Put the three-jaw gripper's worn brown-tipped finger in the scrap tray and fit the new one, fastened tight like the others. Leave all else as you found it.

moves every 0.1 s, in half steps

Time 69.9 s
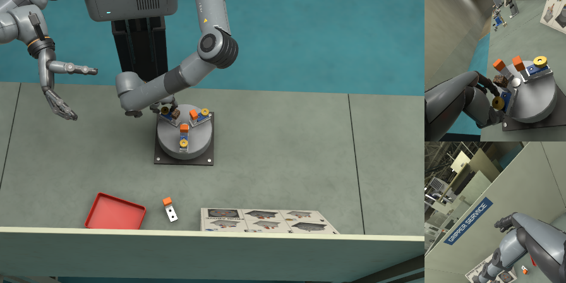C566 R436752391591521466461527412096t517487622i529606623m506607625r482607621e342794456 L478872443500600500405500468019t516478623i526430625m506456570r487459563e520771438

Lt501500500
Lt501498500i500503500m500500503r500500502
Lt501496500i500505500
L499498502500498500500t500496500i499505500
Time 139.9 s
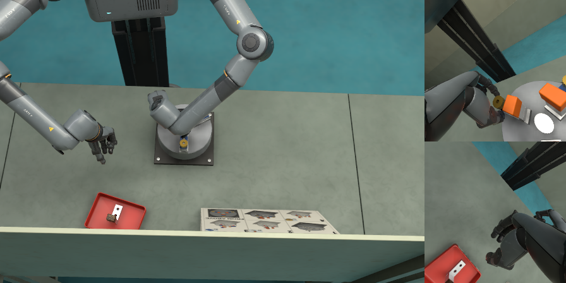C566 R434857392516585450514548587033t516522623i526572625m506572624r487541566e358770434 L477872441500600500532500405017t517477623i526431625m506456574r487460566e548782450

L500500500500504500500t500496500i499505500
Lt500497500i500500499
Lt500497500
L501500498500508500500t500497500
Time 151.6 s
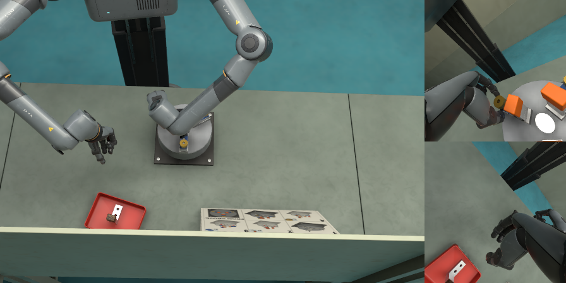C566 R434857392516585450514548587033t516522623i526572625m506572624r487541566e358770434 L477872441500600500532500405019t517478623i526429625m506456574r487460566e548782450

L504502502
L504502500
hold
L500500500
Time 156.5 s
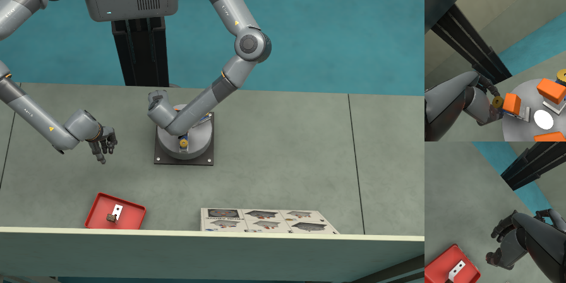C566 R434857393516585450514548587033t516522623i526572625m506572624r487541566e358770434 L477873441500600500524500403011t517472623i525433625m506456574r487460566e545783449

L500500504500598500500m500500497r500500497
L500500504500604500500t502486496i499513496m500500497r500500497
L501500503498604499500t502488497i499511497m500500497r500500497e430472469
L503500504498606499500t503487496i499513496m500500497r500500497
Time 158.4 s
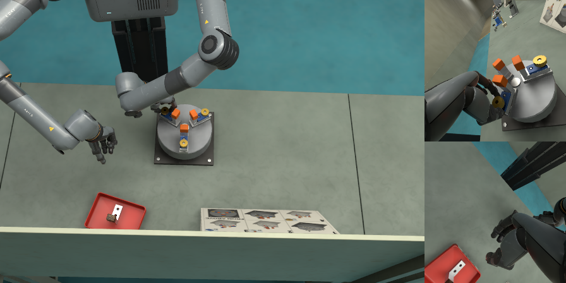C566 R434857393516585450514548587033t516522623i526572625m506572624r487541566e358770434 L478873443500600501405500468011t516471623i525433625m506455563r486457556e521773439

L500500500498486499500t500501500i500501500
L498500499498452499500t500501500i500499500
L496500498500418500500t500502500i500498500
L499500497501400503500t500502500i500498500
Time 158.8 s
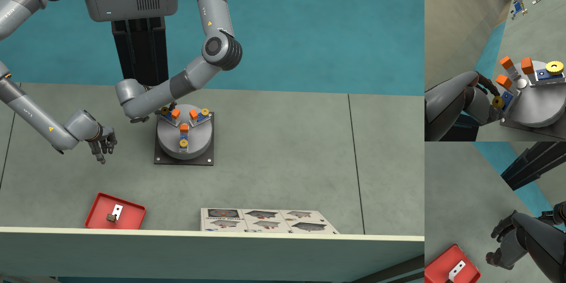C566 R434857392516585450514548587033t516522623i526572625m506572624r487541566e358770434 L478873443501600500421500438014t516473623i526431625m506455563r486457556e525777440

L500500496499398502500t500503500i500498500
L500500496500396500500t500503500i500498500
L499500497500396500500t501504500i500499500m500501503r500501502
L499500497500398500500m500501505r500501505
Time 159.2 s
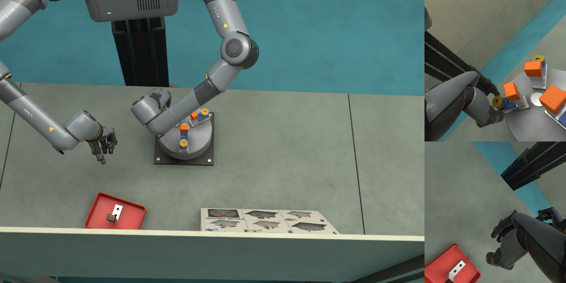C566 R434857392516585450514548587033t516522623i526572625m506572624r487541566e358770434 L477873441501600500487500401018t516477623i526429625m506455564r486458557e538782445

L501500498499406502500i500501500m500501507r500502506e570506540
L501500498499440502500m500500506r500501506
Lm500500505r500501505
Lm500500504
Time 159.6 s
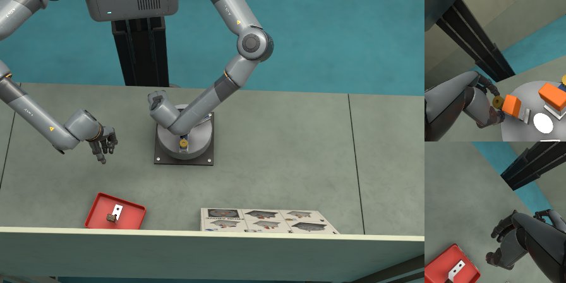C566 R434857393516585450514548587033t516522623i526572625m506572624r487541566e358770434 L478873441500600500532500405019t517478623i526430625m506456572r487460564e548783451

Lr500500502
hold
hold
Lt500495500i499506500
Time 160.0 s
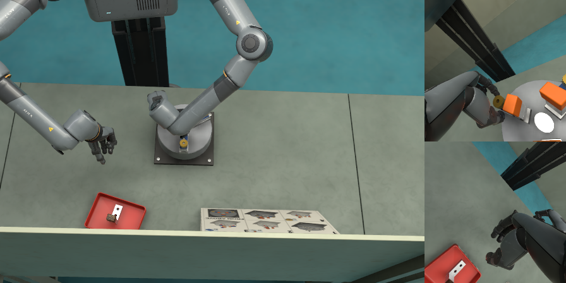C566 R434857392516585450514548587033t516522623i526572625m506572624r487541566e358770434 L477873441500600500532500405019t517478623i526430625m506456575r487460566e548783451

hold
L500500500500502500500i500503500
L498500499500504500500t500496500i500500499
hold
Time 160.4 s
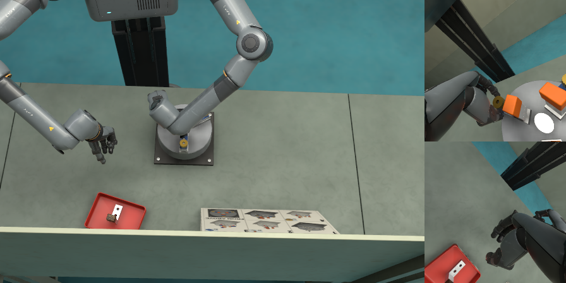C566 R434857393516585450514548587033t516522623i526572625m506572624r487541566e358770434 L477873441500600500530500405012t517473623i525432625m506456575r487460566e548783450

L501500498500510500500t500499500
L501500503500542500500t500496499i499508499
L500500504500578500500t501490497i499515496m500500497r500500497
L500500504500596500500t502485495i499519494
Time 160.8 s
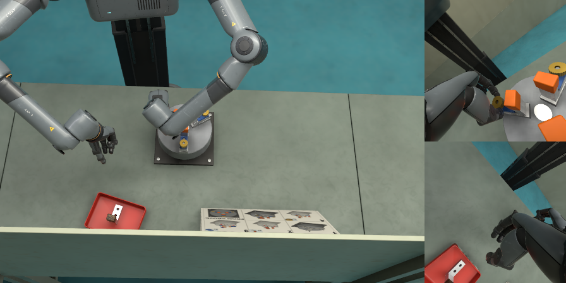C566 R434857393516585450514548587033t516522623i526572625m506572624r487541566e358770434 L477873441500600500500500400010t516472623i525434625m506456574r487460566e541782447

L501500503500602500500i499516495m500500497r500500497
L501498503501606498500t503484496i499516495m500500497r500500497
L501498503501606498500t503485496m500500497r500500497
L503498504498606499500i499517495m500500497r500500497e437464479
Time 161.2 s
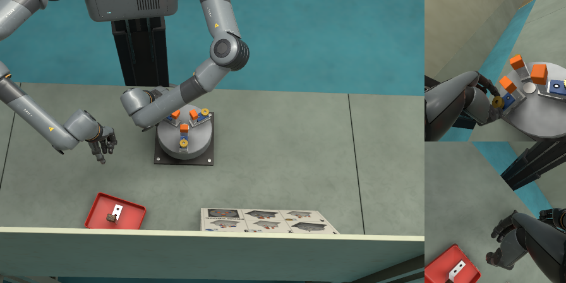C566 R434857392516585450514548587033t516522623i526572625m506572624r487541566e358770434 L478873442500600501430500428009t516471623i525434625m506456569r487459561e528778441

L501498503498598499500
L500498500500562500500m500500497r500499497
hold
Lm500500497r500499498
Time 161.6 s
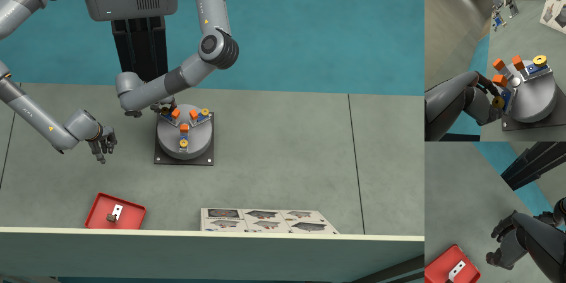C566 R434857393516585450514548587033t516522623i526572625m506572624r487541566e358770434 L478873443500600500405500469009t516471623i525434625m506456566r487459558e521773439

hold
Lt503489497i499513496r500499499
L498498499500496500500t501496499i500504499m500500501r500500501
L498500499500486500500t500501500i500499500
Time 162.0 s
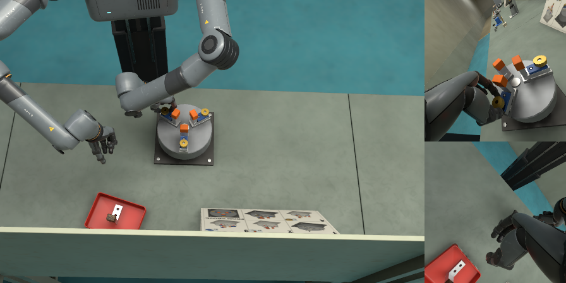C566 R434857393516585450514548587033t516522623i526572625m506572624r487541566e358770434 L478873443500600500405500468010t515471623i525433625m506456565r487458557e521773439

L498500499500452500500t500501500i500499500r500501501
L498500499498416499500t500502500i500499500
L499500497500400500500t500503500i500499500
L499500497499396502500t500504500i500497500
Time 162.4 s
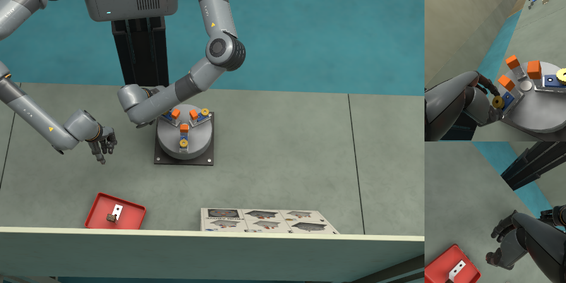C566 R434857392516585450514548587033t516522623i526572625m506572624r487541566e358770434 L477873442500600500434500424014t515473623i526431625m506456566r487459558e528778441

L499500497499398502500
L499500497500398500500t501502500i500499500m500500501
L500500496500396500500t501502500m500500505r500501504
L500500496499402502500m500500506r500501506
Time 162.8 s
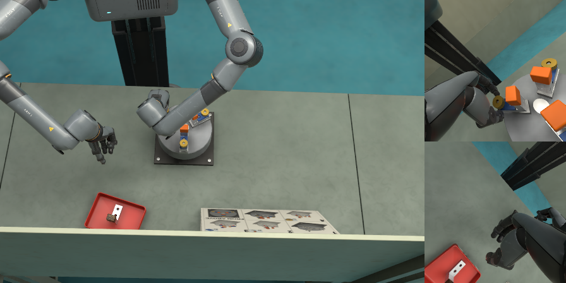C566 R434857392516585450514548587033t516522623i526572625m506572624r487541566e358770434 L477873441501600500505500400018t516476623i526429625m506456567r487459559e542783447

L501500498499438502500t501501501m500500506r500501506
Lt501501501m500500504r500500504
Lm500500503r500500503
hold
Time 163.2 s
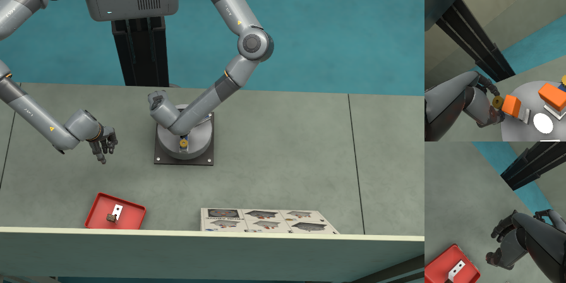C566 R434857393516585450514548587033t516522623i526572625m506572624r487541566e358770434 L477873441500600500532500405019t517478624i526429625m506456574r487460566e548784451

hold
hold
Lt500494500i499507500
L502500501500502500500
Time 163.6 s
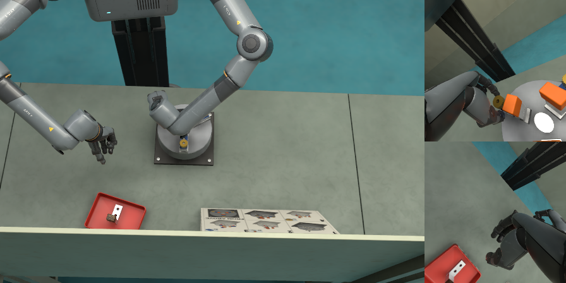C566 R434857392516585450514548587033t516522623i526572625m506572624r487541566e358770434 L477873441500600500532500405017t517477624i526430625m506456575r487460567e548784451

Lt500494500i499507500
L498500499500502500500t500495500i500501499
L501500498500504500500t500497499i499507498
L501500498500510500500t501491497i499513496m500500498r500500498
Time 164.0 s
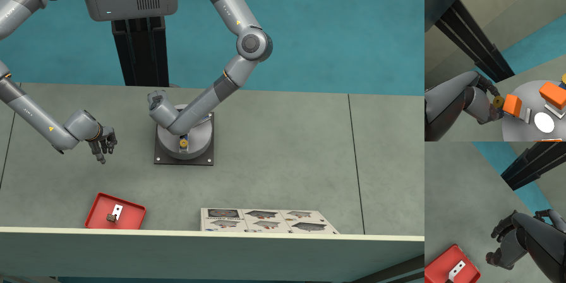C566 R434857393516585450514548587033t516522623i526572625m506572624r487541566e358770434 L477873441500600500530500405011t517472624i525433626m506456575r487460567e548784451

L499500502500542500500t501485495i498519494m500500497r500500497e465490476
L501500503500578500500t501484495i498521493m500500497r500500497
L501500503500598500500m500500497r500500497
L499500502500604500500t504484496m500500497r500500497
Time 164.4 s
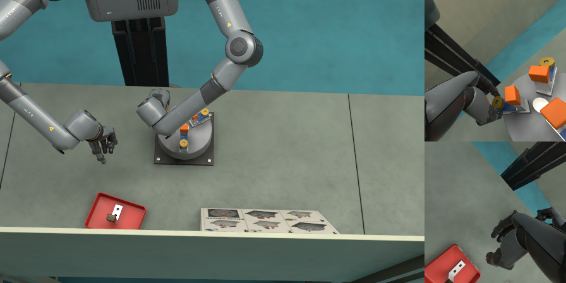C566 R434857393516585450514548587033t516522623i526572625m506572624r487541566e358770434 L477873442500600500491500400009t515471623i525435625m506456571r487460563e538782445

L501498503500606500500i498519494m500500497r500500497
L501498503500608500500m500500497r500500497
L502500501499608497500
L502500501498600499500t504484495m500500497r500499498
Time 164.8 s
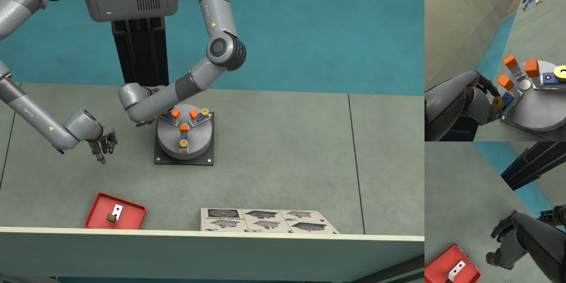C566 R434857393516585450514548587033t516522623i526572625m506572624r487541566e358770434 L478873443500600500418500443009t515471623i525435625m506456567r487460559e525777440

L500500500500564500500
hold
Lm500499498r500499499
hold
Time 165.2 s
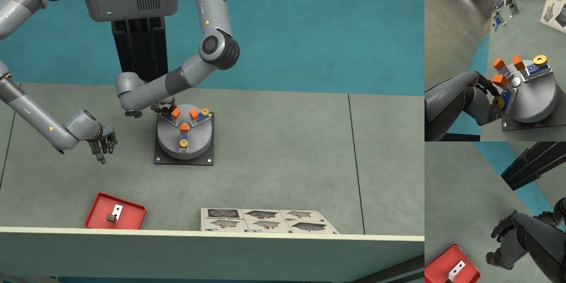C566 R434857393516585450514548587033t516522623i526572625m506572624r487541566e358770434 L478873443500600501405500468009t515471623i525435626m506456565r487459558e521774439

Lt504488497i499515495
L498498499498496499500t501496499i499505499m500501501
L498498499498486499500t500501500i500499500r500501501
L496500498499452502500t500501500i500499500
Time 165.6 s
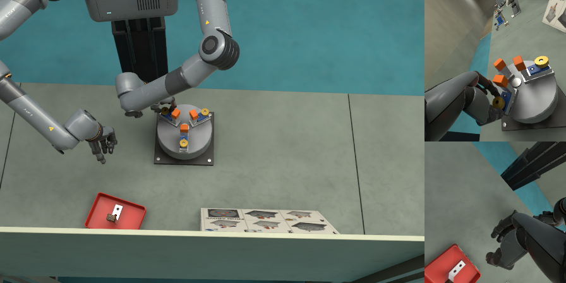C566 R434857393516585450514548587033t516522623i526572625m506572624r487541566e358770434 L478873443501600500407500464011t515472623i525433626m506456565r487458558e522774439

L497500496499418502500t500502500i500499500
L499500497502400501500t500503500i500499500
L499500497502396501500t501506500i501496499m500500502r500500501
L499500497500396500500t501504500m500500506r500501504e560518524
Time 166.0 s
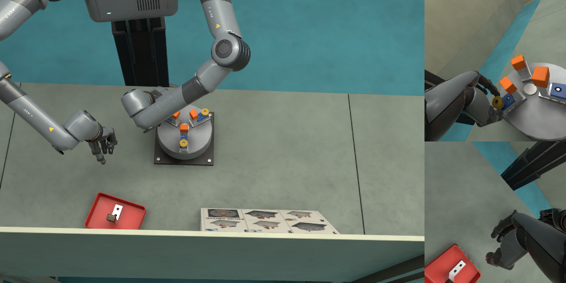C566 R434857392516585450514548587033t516522623i526572625m506572624r487541566e358770434 L477873442500600500450500413016t515475623i526430626m506456565r487459558e532780442

L497502496500396500500t501503500i500498499m500500506r500501506
L497500496499396502500t501501500m500500506r500500506
L501500498499404502500i500501500m500500504
L503500499499440502500i500501500m500500503r500500502
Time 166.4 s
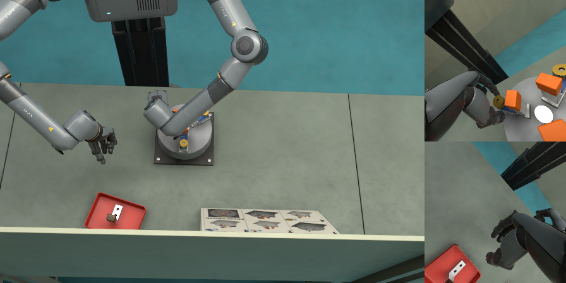C566 R434857392516585450514548587033t516522623i526572625m506572624r487541566e358770434 L477873441500600500523500403019t516478623i526428625m506457573r487460565e546783449

hold
L497500501500498500500r500500501
hold
R498500499 L498500499
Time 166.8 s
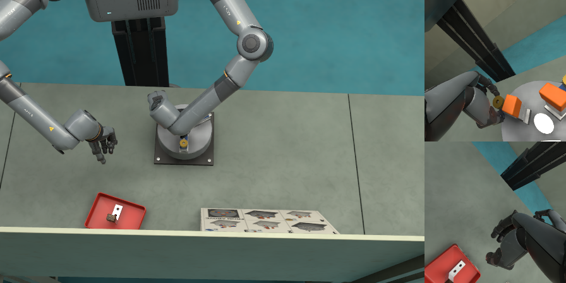C566 R434857392516585450514548587033t516522623i526572625m506572624r487541566e358770434 L477873441500600500532500405019t516478623i526429625m506457574r487460566e548783451

Lt501498500i500502500
Lt500496500i499504500
L502500501500502500500i499504500
L500500500500504500500t500496500i500505500
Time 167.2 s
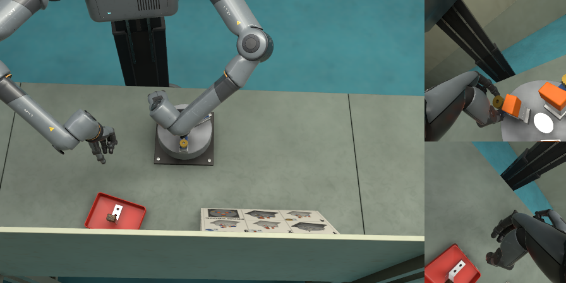C566 R434857392516585450514548587033t516522623i526572625m506572624r487541566e358770434 L477873441500600500532500405014t517475623i525431625m506457574r487460567e548783451

Lt500497500i500499500
L500500500500502500500t500497500
L500500500500510500500t500497501
L501500503500542500500t500497500
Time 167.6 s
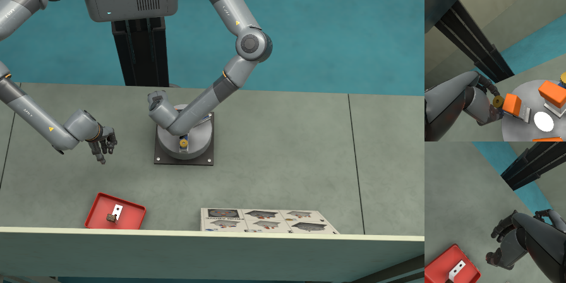C566 R434857392516585450514548587033t516522623i526572625m506572624r487541566e358770434 L477873441500600500528500404012t517472624i526430625m506457574r487460567e547783450

L500500504500578500500t500496499i499507499
L499500506500598500500t501490497i499513497m500500497r500500497
L497500505500604500500t502484495i499517495
L500498504500608500500m500500497r500500497
